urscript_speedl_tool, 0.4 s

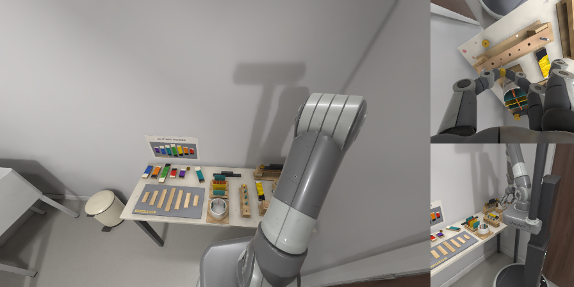R 438 748 382, 0 100 0, -81 0 58, 8, tips 0 -16 175, 30 106 172, 0 15 178, -30 106 172. Base. Camera 922, 0 67 74, 100 0 0

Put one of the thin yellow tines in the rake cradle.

speedl(in_tool([0.004, 0.000, 0.045, 0.00, 0.00, 0.00]), a=5)
rq_move(255)
set_thumb([0.000, 0.000, 0.000])
set_index([0.000, 0.000, 0.000])
set_middle([0.000, 0.000, 0.000])
set_ring([0.000, 0.000, 0.000])
set_base([0.000, 0.000, 0.000])
